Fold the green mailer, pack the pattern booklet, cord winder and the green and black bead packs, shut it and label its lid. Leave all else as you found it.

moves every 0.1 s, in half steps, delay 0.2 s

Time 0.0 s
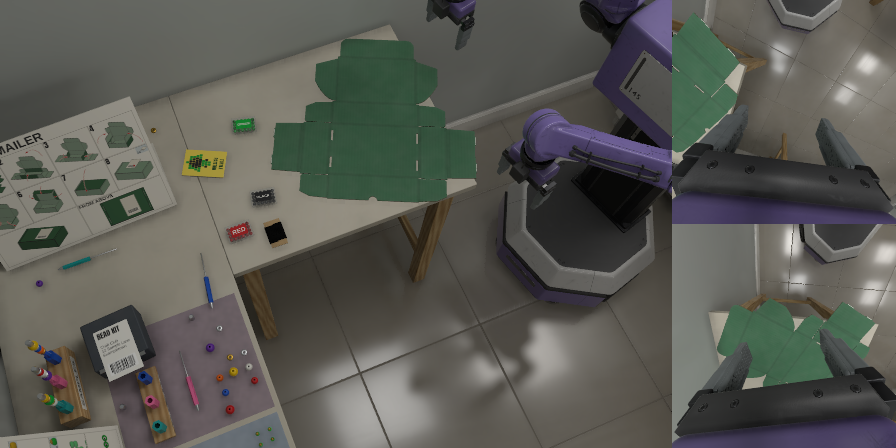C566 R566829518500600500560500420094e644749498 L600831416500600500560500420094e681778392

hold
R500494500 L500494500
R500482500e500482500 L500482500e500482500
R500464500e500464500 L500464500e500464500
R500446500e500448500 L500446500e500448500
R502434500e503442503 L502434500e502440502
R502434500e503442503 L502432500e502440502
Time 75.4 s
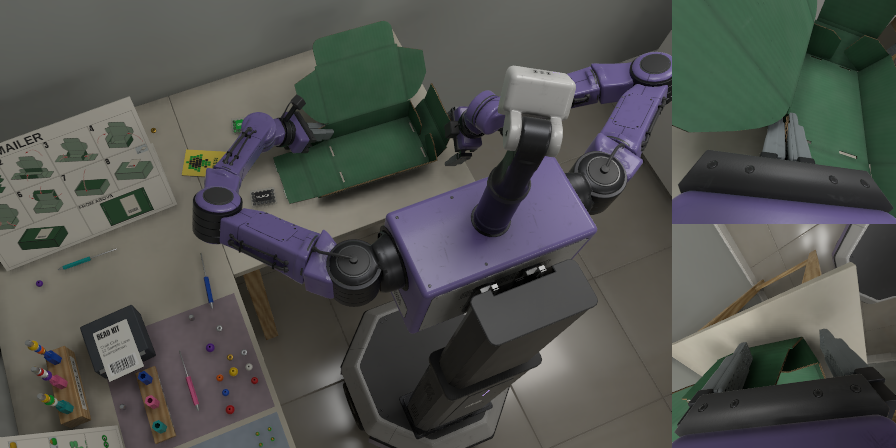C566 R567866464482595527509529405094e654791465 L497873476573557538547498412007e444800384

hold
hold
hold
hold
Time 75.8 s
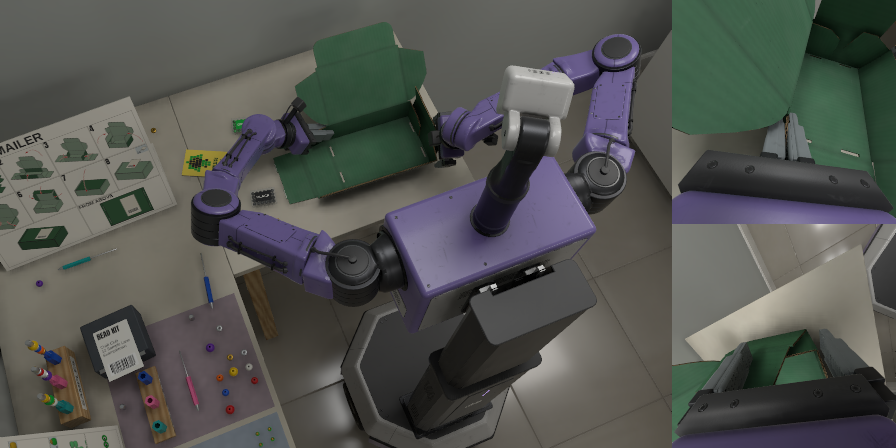C566 R564865463490592538510539408094e645790468 L497873476573557538546500411007e444800384

R492494510505502497500
R483490519509506496486 L500502500500502502500
R477488528514508493500 L500502500500514502500
R474488527516508493472 L500502498500528502500
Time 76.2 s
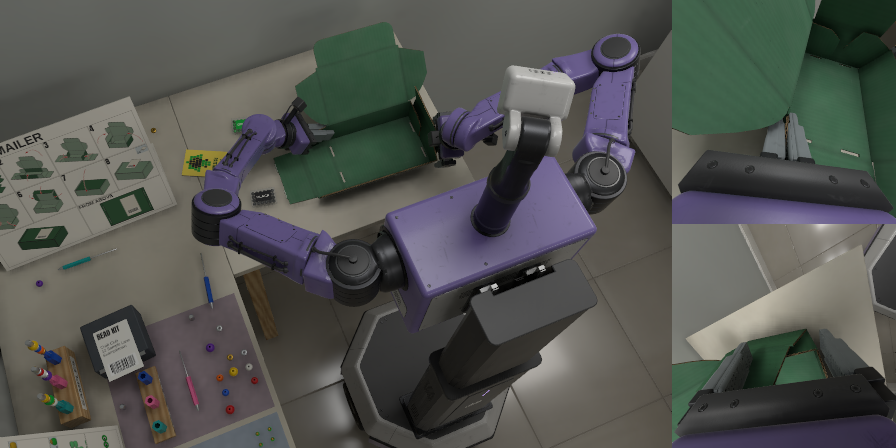C566 R563864464491592539509540409093e643790469 L497873476573557538546500411007e444800384

R468490515511498496500 L502502498500530502500
R461492501504488499500 L502502498500524502500
R455498490496480499500e472508504
R448504484490476498500e472514506
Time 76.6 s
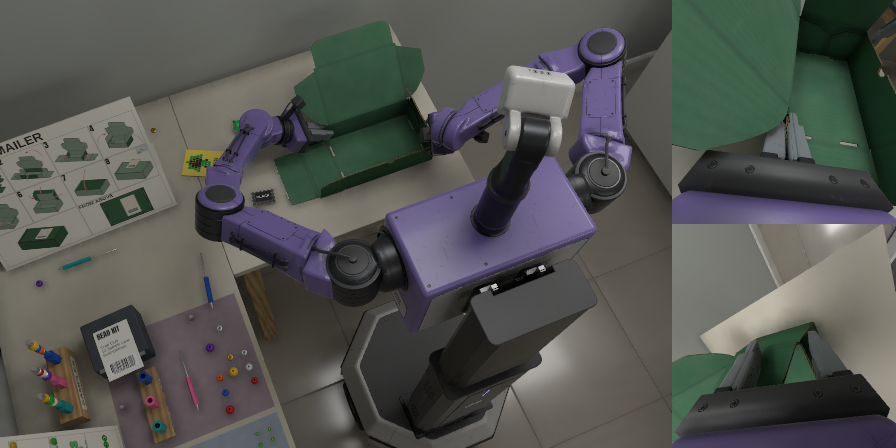C566 R559863467495589546509546412065e635788470 L497873476577557528534500406006e446801388

R445514482478474497500e474520505 Le502504500
R449520482468476495497e476522505 L506502499500502500500
R462518487474482496500
hold
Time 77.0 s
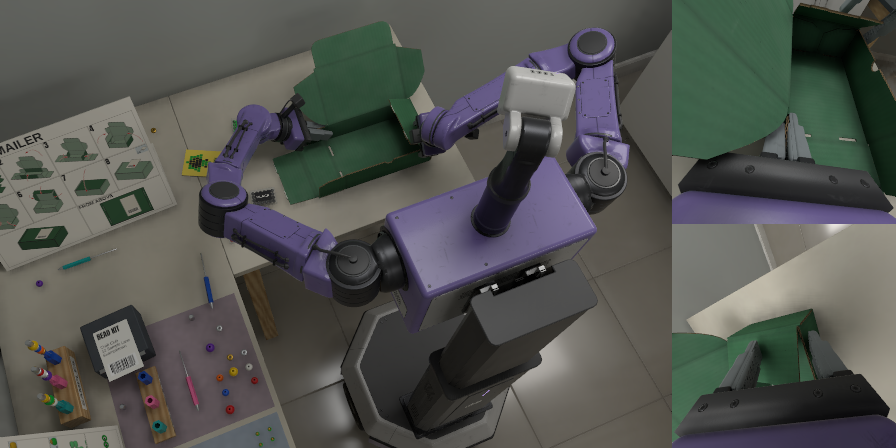C566 R551863465492592539521540411065e631790471 L497873476578557525531500405007e447801388

R490506498494496501500
hold
hold
hold
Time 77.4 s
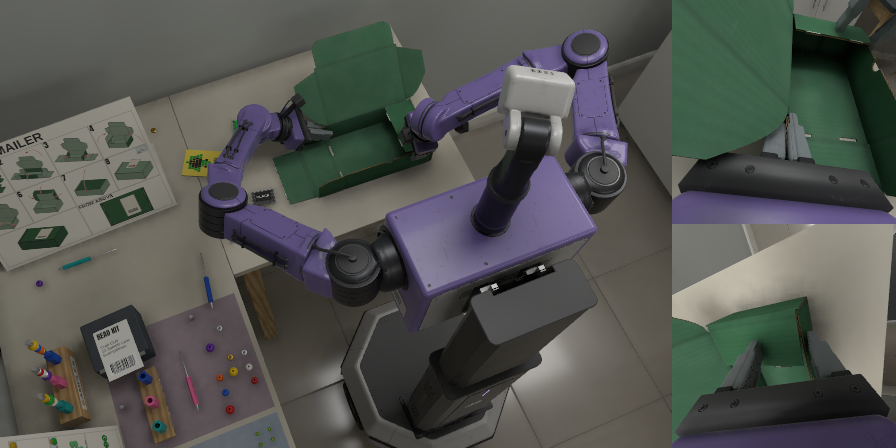C566 R548865463491595529527531409063e630791471 L497873476578557525531500405007e447802388

hold
R498514500483492494500
R497528497468484489497
R506540499458474485497
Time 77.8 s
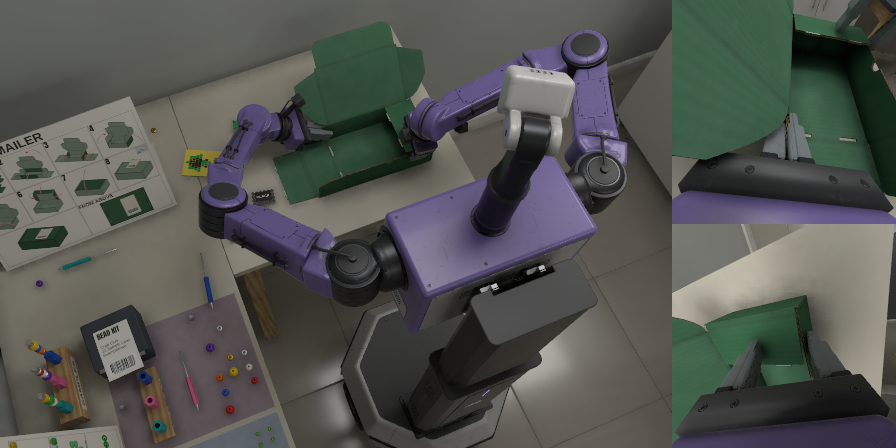C566 R547865463491595529527530409063e630791471 L497873476578557525531500405007e447802388

R520548502458466485506e515536497
R538544504474446486500e530538494
R548532507490424492522e545532492
R551528518507404495500e554524489
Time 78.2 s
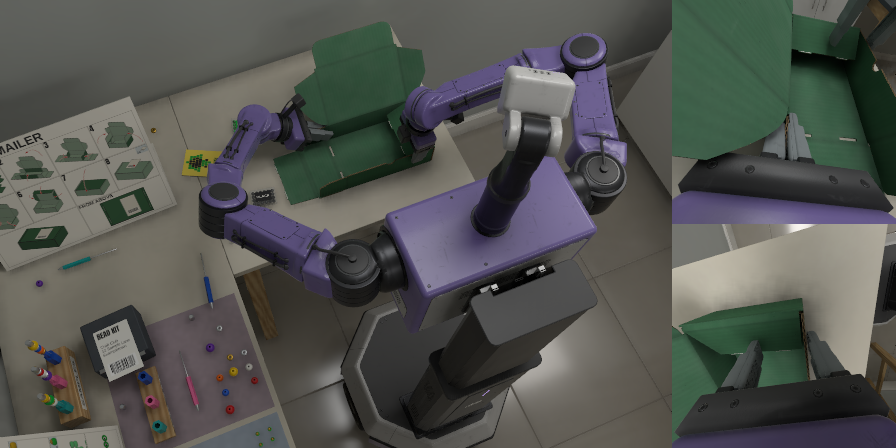C566 R548871463497600507542508410068e631796471 L497873475578557525530500405007e447802388

R546520533517390496503e554522487
R531516552528386494500e541518489
R513510569535386489491e528514492
R494506581540390484500e502506498
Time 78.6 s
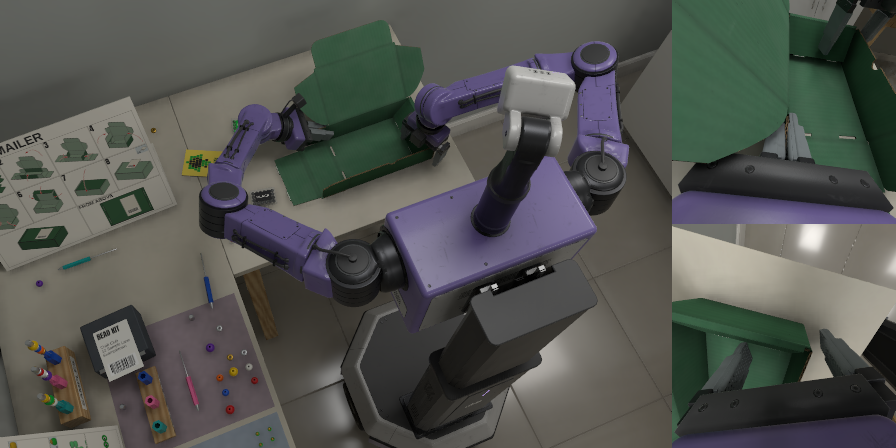C566 R556875467496599509583509445094e640800469 L497873475578557525530500405006e447802388

R478504587544396477480e481504504
R466504589545406473500e461504508
R461504583543422475480e461504508
R470504561531448482500 L500502500500496500500
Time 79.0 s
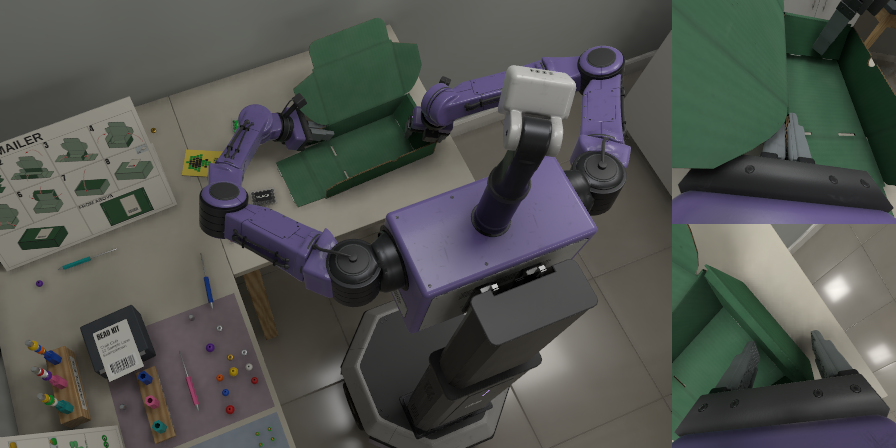C566 R555876479493596528600506506066e639801469 L497873476578557525531500405007e447802388

R484502535519474490460 L500502500500492500500
R493500513509492496490 L502502498500490500500
R495502503504500499490 L506502499500490500500
R496502501502502498490 L504502499500492500500
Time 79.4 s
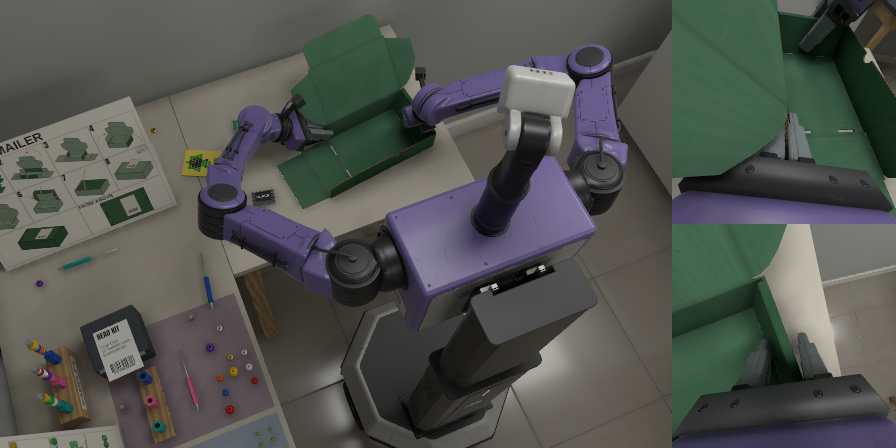C566 R551876488491591541593493535037e636801470 L497873476577557529535500406007e446801387

R496502499500502500490
R496502499500502498490
R496502499500502498490
R496502499498504498490
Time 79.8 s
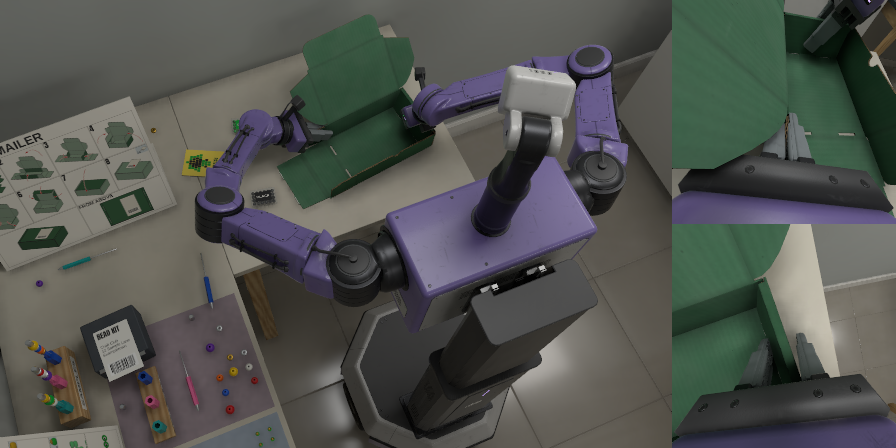C566 R551876489491590542593493536034e636801470 L496873476575557532539500408007e445801385

R496502499499504496490
R496502499499504496490
hold
hold
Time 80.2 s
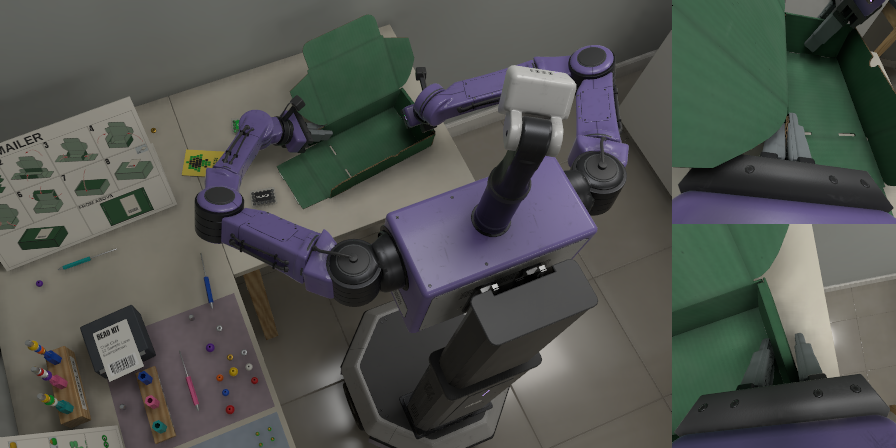C566 R551876489489590542593494537030e637801470 L496873476575557532539500408007e445801385

hold
R496504499499506496504
hold
R496504501
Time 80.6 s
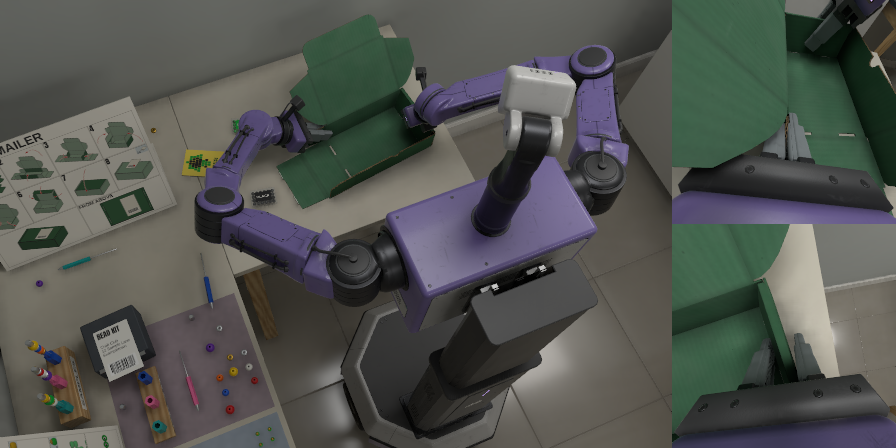C566 R551876489489590542593494537030e637801470 L496873476575557532540500408007e445801385

R493502511499500496500
R491502521499496496500
R490502526499492496500
R490504528501490496500
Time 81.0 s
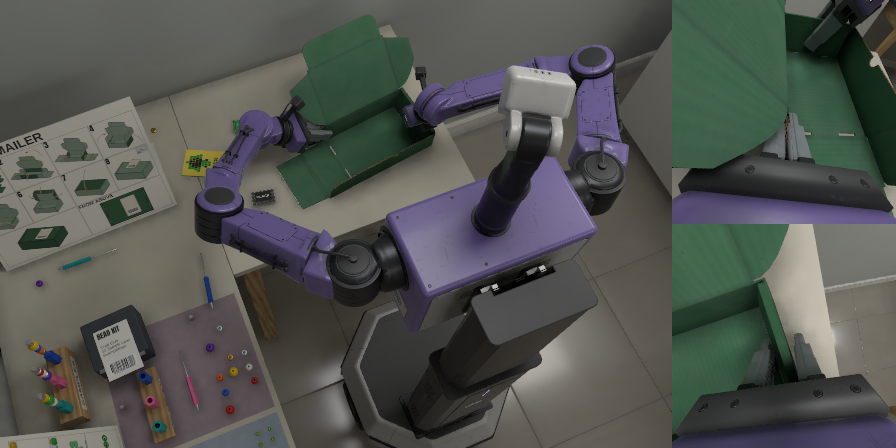C566 R551876490488590541592494539030e637801470 L496873476575557533540500408007e445801385

R489504530501490496500e494506501
R489504530501490496500
R493504523
R495504515501500496490
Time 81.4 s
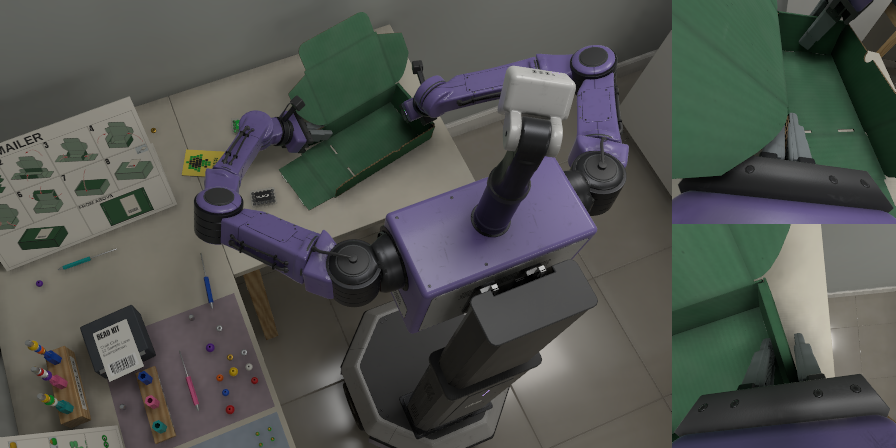C566 R549876494485590540588494546030e637801469 L496873476575557534541501409007e445801385

hold
R499504504501506496490
R499504504501506494490
R497504503501506494490
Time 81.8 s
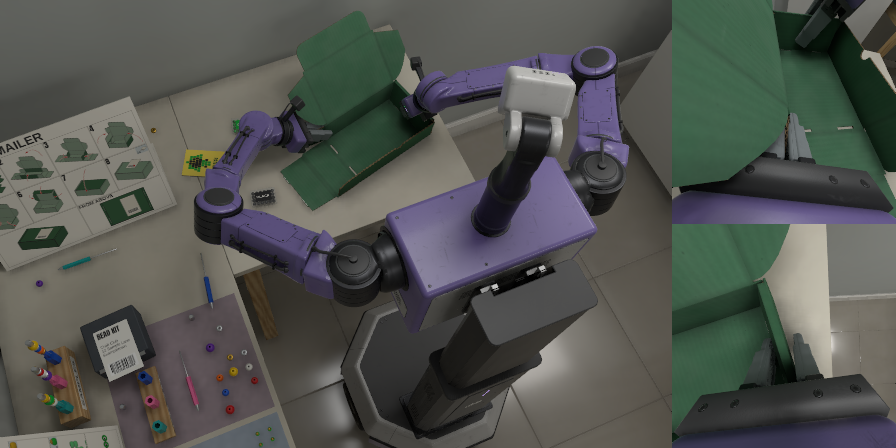C566 R549876496484590540587494549027e638801469 L496873476575557534541501409008e445801385

hold
R498504502
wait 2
R498504502501508496512
hold
